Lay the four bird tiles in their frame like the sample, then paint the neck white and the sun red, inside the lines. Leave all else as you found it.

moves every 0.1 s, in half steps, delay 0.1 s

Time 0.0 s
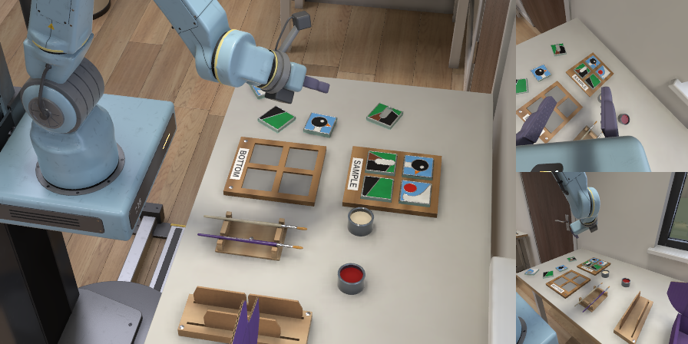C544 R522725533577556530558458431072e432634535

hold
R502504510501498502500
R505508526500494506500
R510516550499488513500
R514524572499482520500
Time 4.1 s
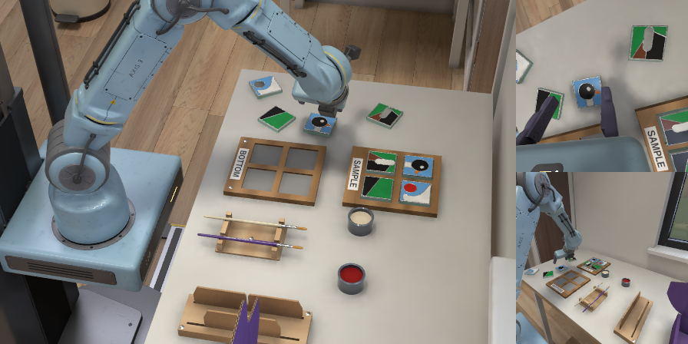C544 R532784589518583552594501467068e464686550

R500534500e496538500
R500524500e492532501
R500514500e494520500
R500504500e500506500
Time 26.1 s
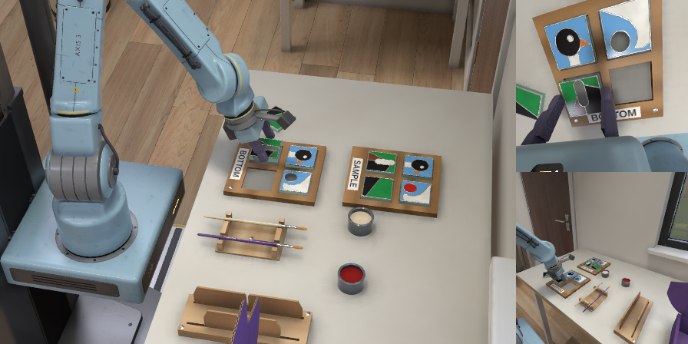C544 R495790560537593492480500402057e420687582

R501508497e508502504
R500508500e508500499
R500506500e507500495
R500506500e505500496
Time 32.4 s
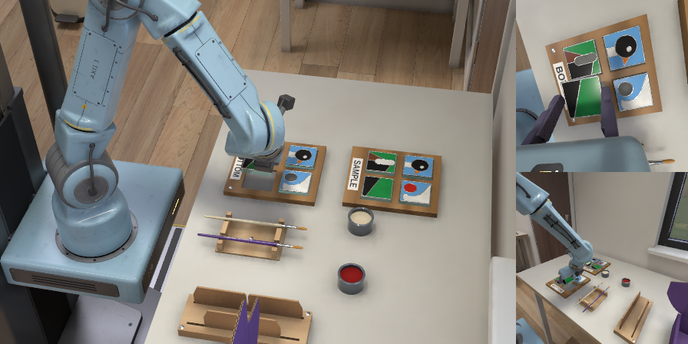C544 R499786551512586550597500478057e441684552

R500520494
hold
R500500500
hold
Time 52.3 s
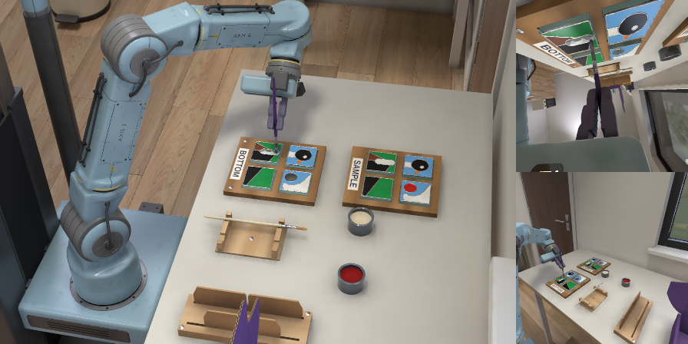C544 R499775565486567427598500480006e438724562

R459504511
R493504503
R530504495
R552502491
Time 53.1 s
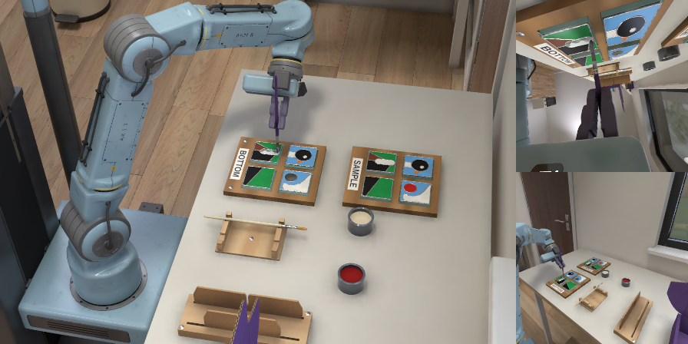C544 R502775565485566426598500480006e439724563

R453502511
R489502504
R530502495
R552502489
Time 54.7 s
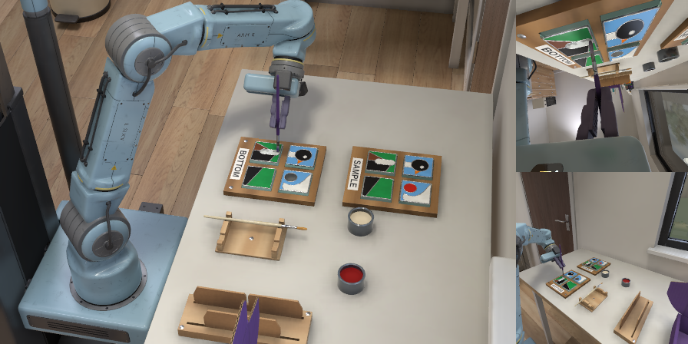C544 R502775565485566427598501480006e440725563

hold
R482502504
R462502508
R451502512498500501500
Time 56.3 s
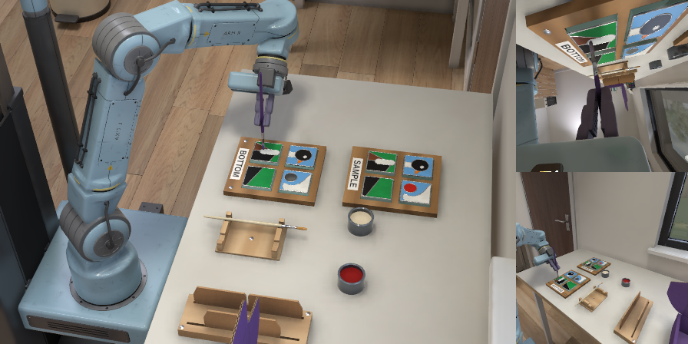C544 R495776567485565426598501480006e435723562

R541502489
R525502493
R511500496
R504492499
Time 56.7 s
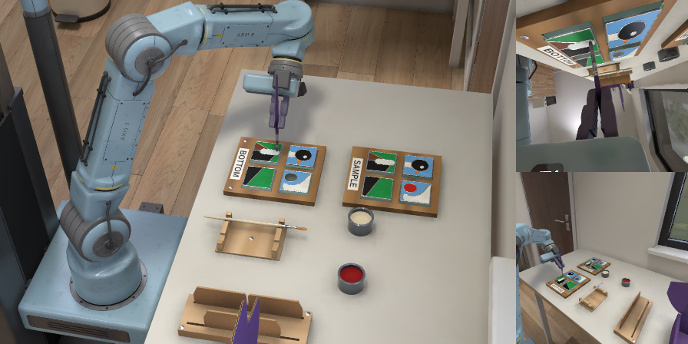C544 R502776566485565426598501480006e440725564

R498484501504500499500
R487484499518500496500
R478488493531500493500
R471494492538500492500
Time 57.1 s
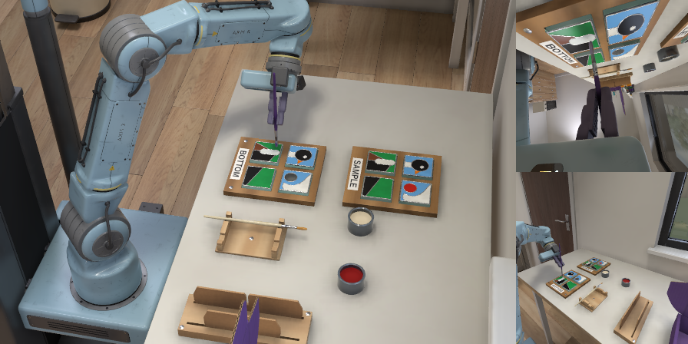C544 R500773566486572432598500480006e438724562

R469500492540500493500
R470500494542500493500
R473498495540500492500
R480500497529500493500
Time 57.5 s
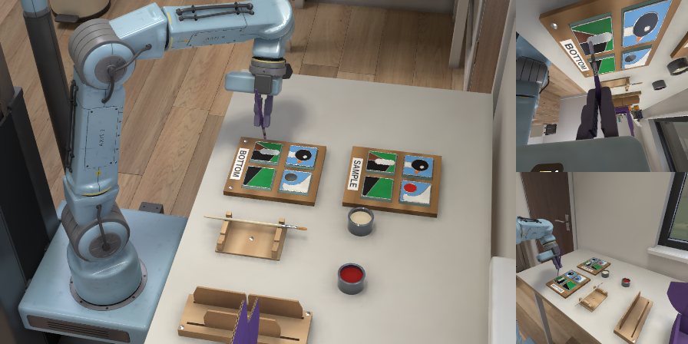C544 R495772564491588453598500480006e426720552

R488500496518500496500
R495500498508500499500
hold
R500500500
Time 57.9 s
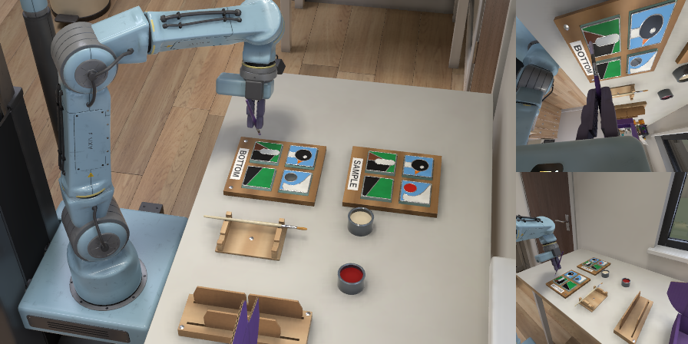C544 R491772563494594468598500480006e419718548

R500500500500500500500
hold
hold
R499482496502502499500
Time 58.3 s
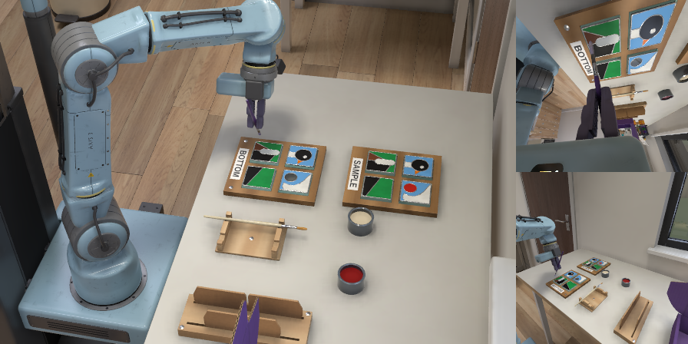C544 R491772564494594468598500480006e419718548

R498468490506508498500
R498480471516524496500
R500500453523538493500
R499512445528546489500
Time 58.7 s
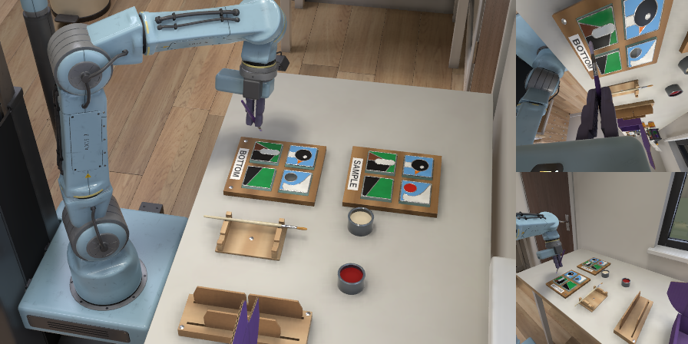C544 R491768559492597476595500468006e418718547

R501516444529548485500
R502520442528548483500
R502520442525548480500
R502518442522548479500
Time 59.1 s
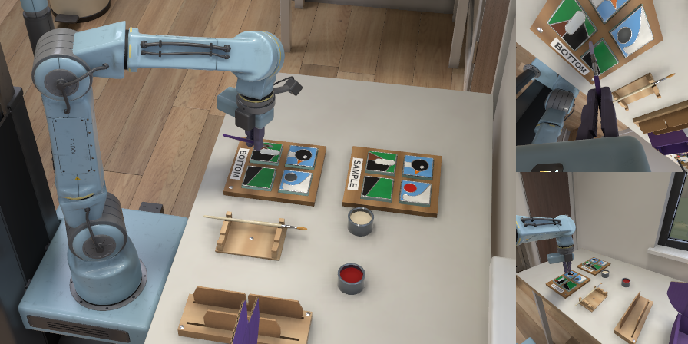C544 R492772547499600499577500437006e411718543

R504516443521546477500
R505518440518546474500
R504518437515548473500
R505516438513546472500
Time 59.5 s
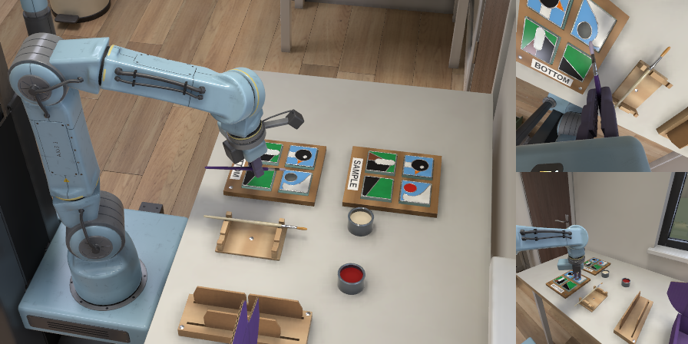C544 R492776534519598511550500413006e403718540

R504516437512546470500
R504516437510546469500
R506516436506548470500
R505516434501548470500
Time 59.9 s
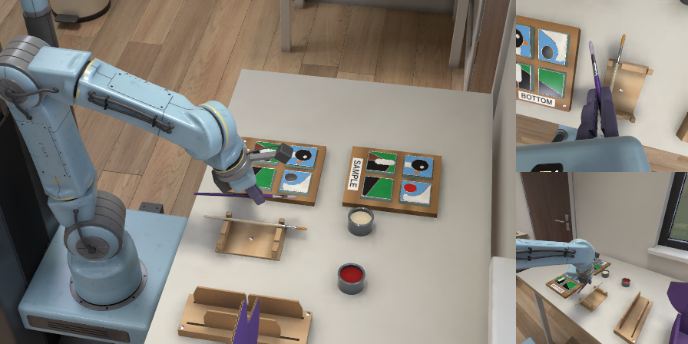C544 R494779519544590508516501401006e395718540

R503518435499546468500
R503528445498538473500
R502540461497528482500
R500544478496514491500
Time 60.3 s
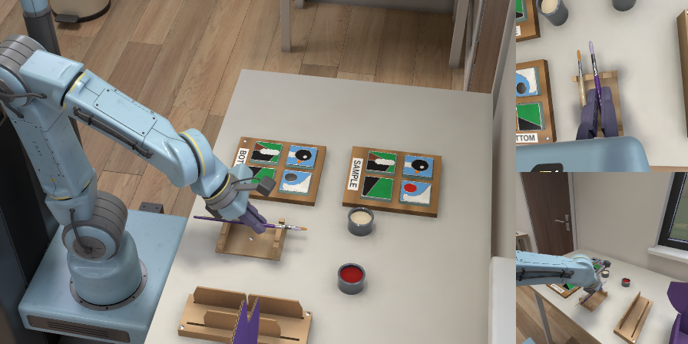C544 R494785506561578491484501401006e392719541

R500538494
R500528500
R501518502500500500500
R501510502
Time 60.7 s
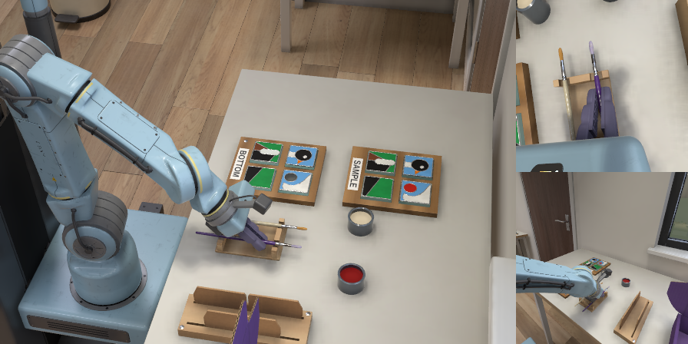C544 R494792504563577488480501402006e394718541

hold
hold
R500502500501500502510
hold
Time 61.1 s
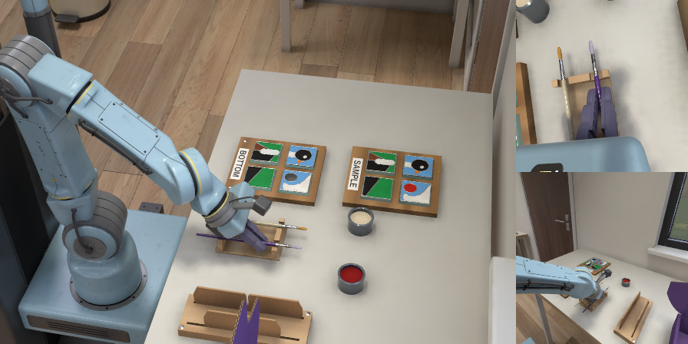C544 R494793505563576488480501402006e394718540

hold
hold
hold
hold
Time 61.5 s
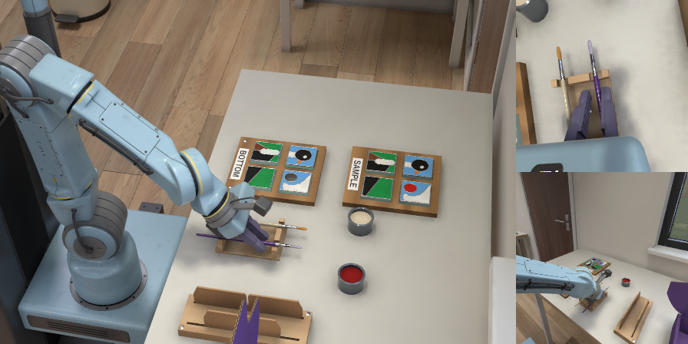C544 R495793505563577488480501402016e395718540

R499484498
R500468500
R502452512499500498500e474504505
R503450526499500496504
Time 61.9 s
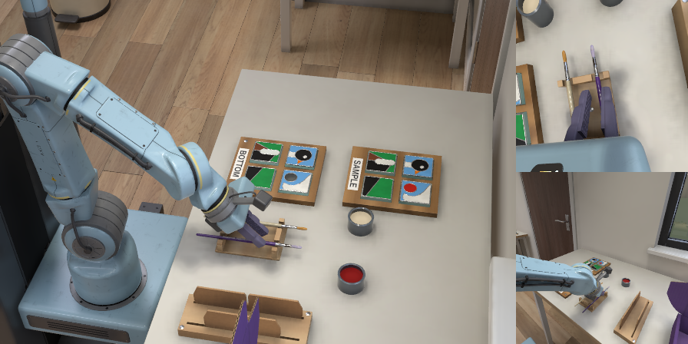C544 R495788505563577488480501402016e393719541

R506476545497500493500
R508510550497500493500
R505526537
R501524515e508500510
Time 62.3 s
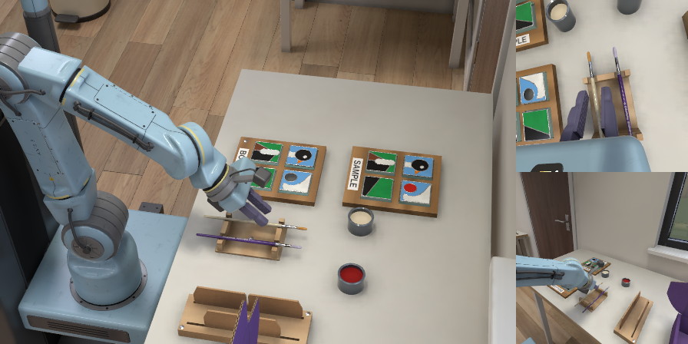C544 R496785514566574487480500402020e389719544

R501514502e507500506
R500506500e503500501
Re500498500
hold
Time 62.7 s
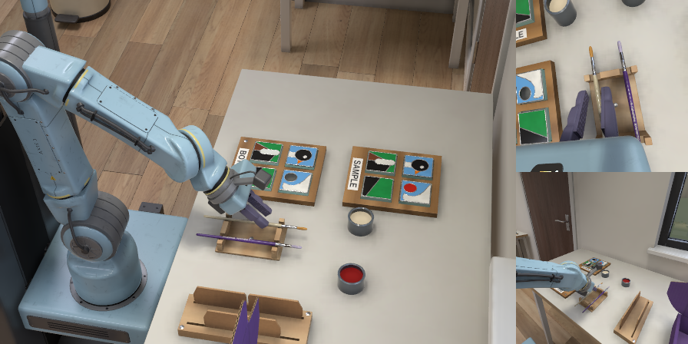C544 R496788515566574487480500402020e390719545

hold
hold
R501506504499500498500
R502512506
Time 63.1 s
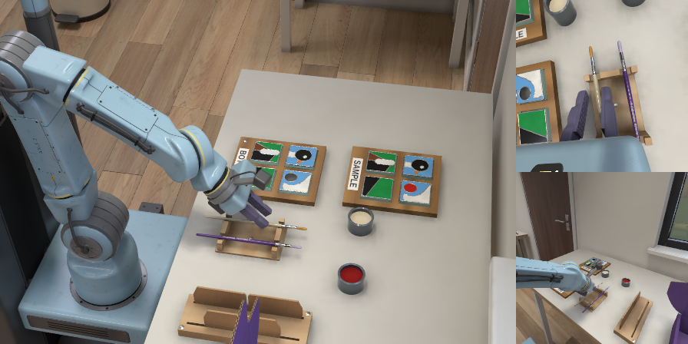C544 R496788515566574487480500402020e390719545

R502516506
R501516502e510498505
R500514500e508498505
R500508500
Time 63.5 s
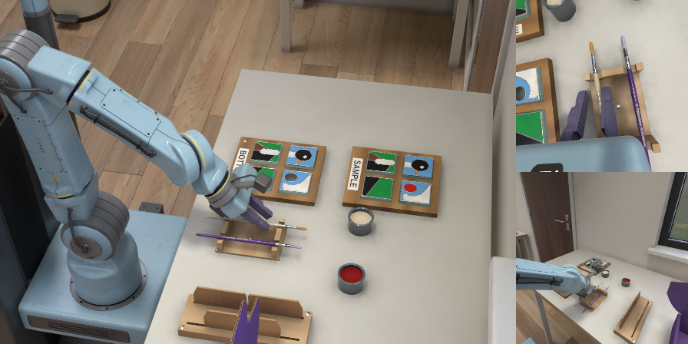C544 R496791516567573487480500402020e392719545

R500504500
hold
hold
R500500500500500500480
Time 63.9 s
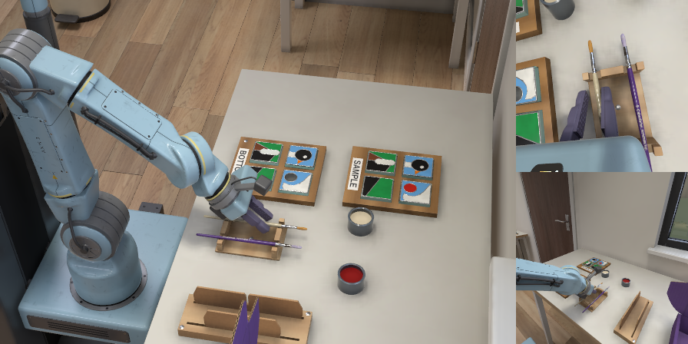C544 R496792515567573487480500402020e392719545

hold
hold
hold
hold
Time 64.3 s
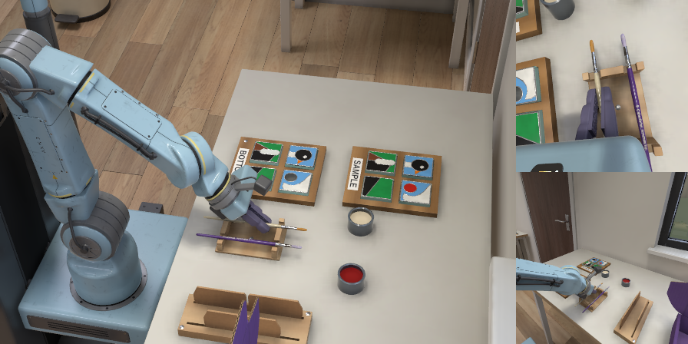C544 R496792515567573487480500402006e392719545

hold
hold
hold
R500480500
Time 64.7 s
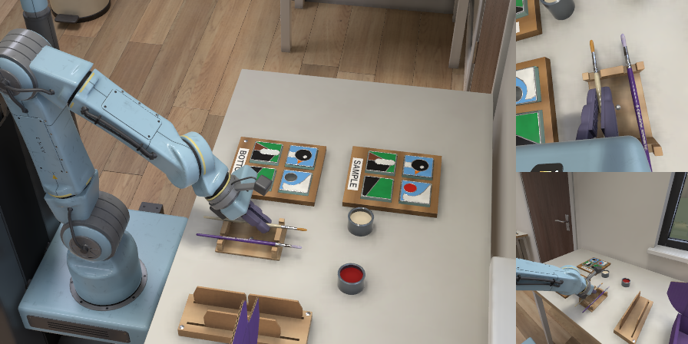C544 R496792515567573487480500402006e392719545

R501460497501498502500
R510444488502492512500
R524440474505482524500
R535456461504474533500
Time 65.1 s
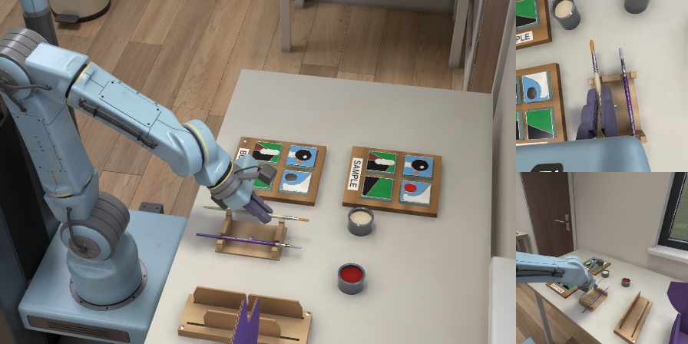C544 R498783514563577490485500401006e392719546

R541472450502468540500
R544482447500466545500
R545480445498466546500
R545480445493464545500
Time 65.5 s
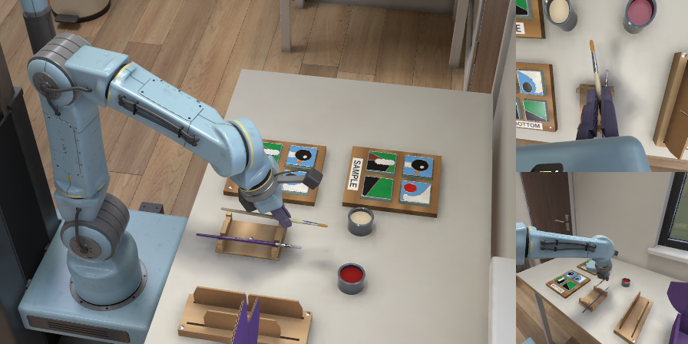C544 R507776503537593503509500400006e412718540

R545478443492464546500
R545478443487466545500
R544478441484466542500
R544482441481464541500
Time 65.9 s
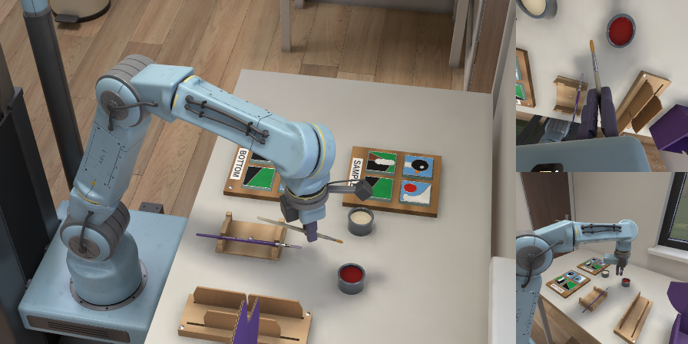C544 R517772490504600501536500407006e441724532

R542488442481466539500
R530506461486478526500
R513520482493490511500
R502516495497496503500
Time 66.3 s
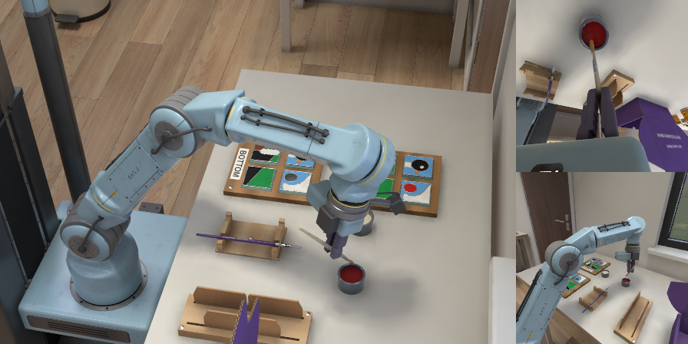C544 R524771480482598489554501416006e462735525

R503508501498498501500
hold
hold
hold
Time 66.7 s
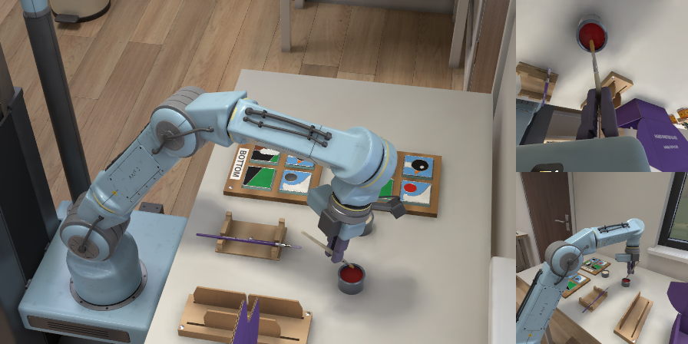C544 R524773480481597488555500416006e463736525

R500512500
R501524502500498500500
R501530502
R501526502
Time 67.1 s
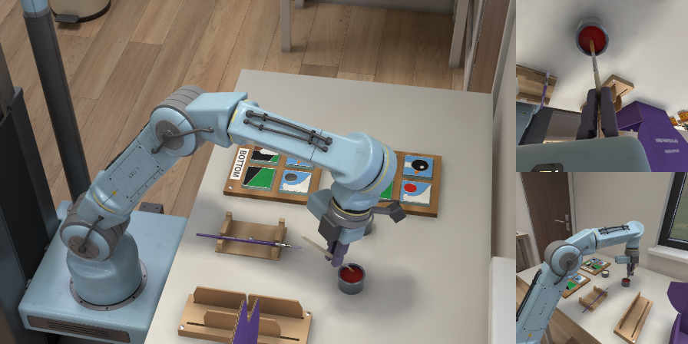C544 R524776480481597487556500417006e463735525

R500520500
R500512500
R500506500
hold
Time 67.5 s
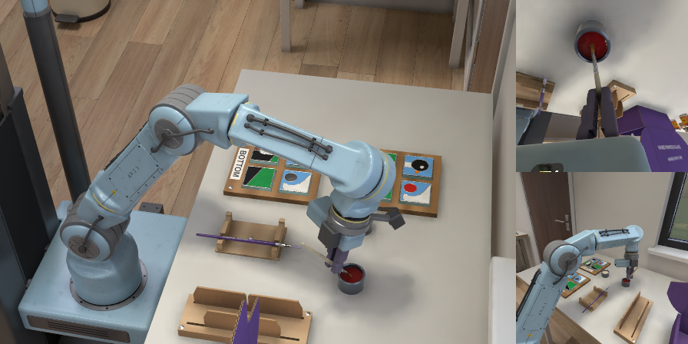C544 R524780480481597487556500417006e462735526

R500494500
R500486500
R499482498
R499484498
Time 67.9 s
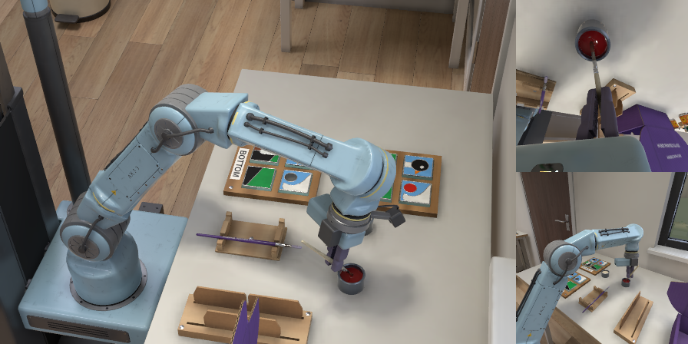C544 R524778481481597487556500417006e462735526

R500488500
R501492502
hold
R500498500
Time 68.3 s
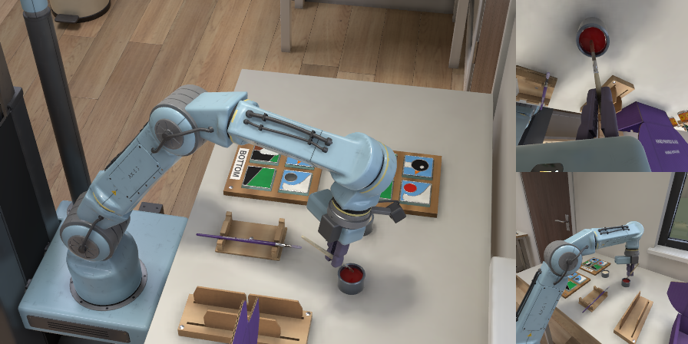C544 R524776481481597487556500417006e463735526

hold
hold
hold
R500498500
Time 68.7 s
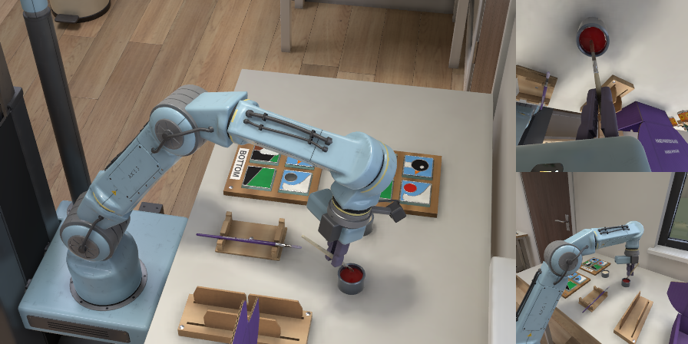C544 R524776481481597487556500417006e463735526

R500484500
R498470505
R490468531496494506500
R483474562490486512500
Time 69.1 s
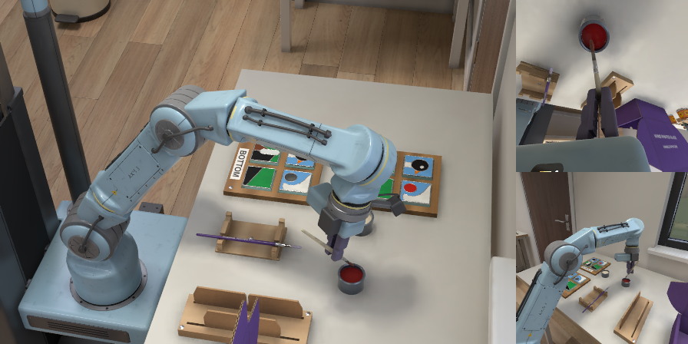C544 R524771482481597487556500417006e463735526

R480482582487480516500
R476490590485480518500
R476496595484480519500
R476496596484480519500
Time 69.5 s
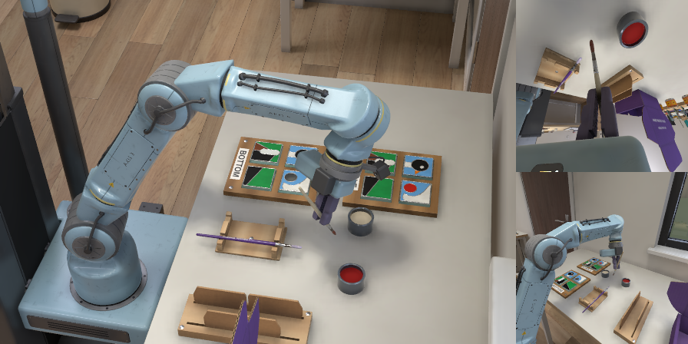C544 R519768500472592474567499426006e457730536

R477494592483480517500
R477494592483480517500
R477494594482480515500
R479494593482480515500
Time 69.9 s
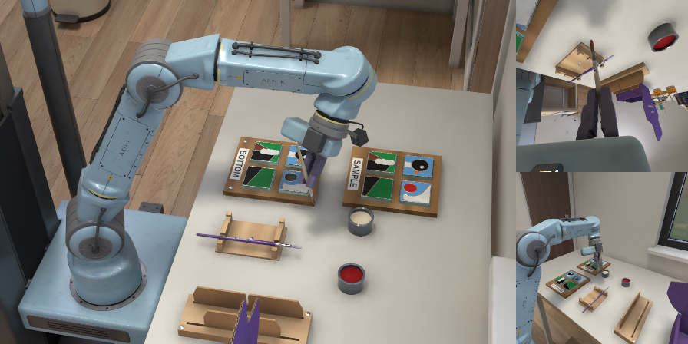C544 R514767520466584457578499438006e450727547

R477494594480480514500
R479496591480480514500
R480504582483482511500
R485514568486484509500
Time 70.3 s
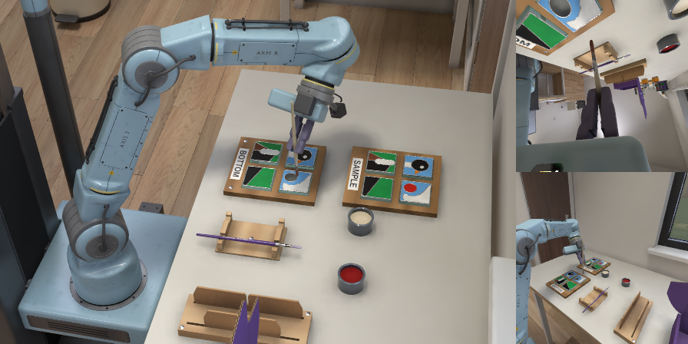C544 R509766540466573440587500450006e446726556

R492520541491490505500
R497524516
R499516503
R500506500500500500500
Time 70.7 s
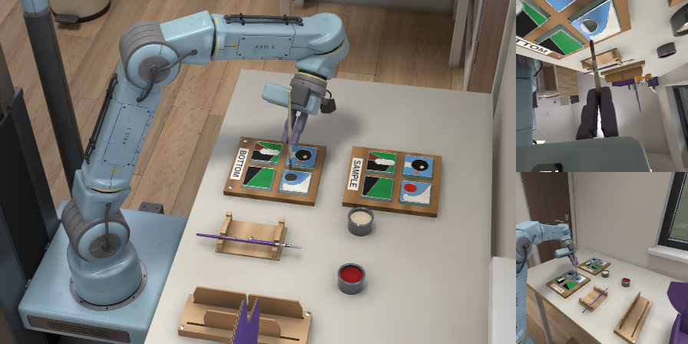C544 R507770548468568434590500456006e445726560

hold
hold
hold
R498510490
